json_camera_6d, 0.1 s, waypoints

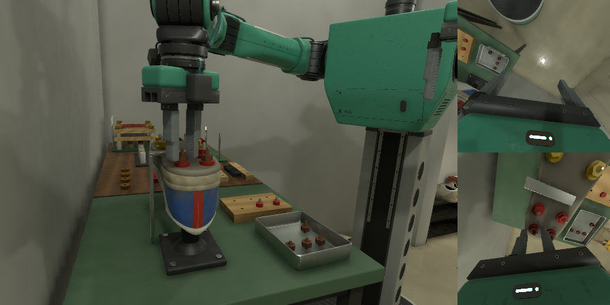R -71 -2 436, -4 98 20, 65 -12 75, 28. L 348 -82 391, -3 98 22, 69 18 -70, 110. Camera 286, 4 -98 -21
{"right": {"position": [-0.071, -0.002, 0.436], "rotation": [-0.756, -0.160, 0.635, 0.653, -0.124, 0.747], "gripper": 0.028}, "left": {"position": [0.348, -0.082, 0.391], "rotation": [0.720, -0.128, 0.682, 0.693, 0.177, -0.699], "gripper": 0.110}}

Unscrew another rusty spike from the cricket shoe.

{"right": {"position": [-0.071, -0.002, 0.437], "rotation": [-0.760, -0.161, 0.630, 0.649, -0.133, 0.749], "gripper": 0.028}, "left": {"position": [0.348, -0.082, 0.391], "rotation": [0.720, -0.123, 0.683, 0.693, 0.176, -0.699], "gripper": 0.110}}
